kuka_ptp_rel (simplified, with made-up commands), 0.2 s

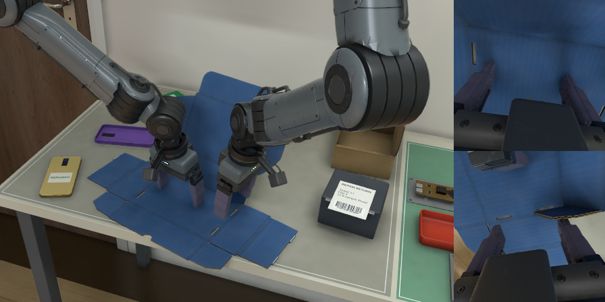R joints -29 22 -38 95 -5 -51 -31, 112 -110 860, 3 16 -99, 98 -20 0, 76. L joints 0 18 -82 76 11 -54 61, 140 28 817, 16 -4 -99, -21 -98 0, 94. Torso joints 728. Base. Camera -644 -406 1540, 76 32 -57, 40 -91 3

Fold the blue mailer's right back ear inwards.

R: PTP_REL {A1 2.92, A2 -2.71, A3 -1.51, A4 -4.44, A5 1.01, A6 0.57, A7 -0.70}
L: PTP_REL {A1 0.01, A2 -0.07, A3 0.00, A4 -0.06, A5 0.00, A6 0.01, A7 0.00}
L: GRIP(94.0)
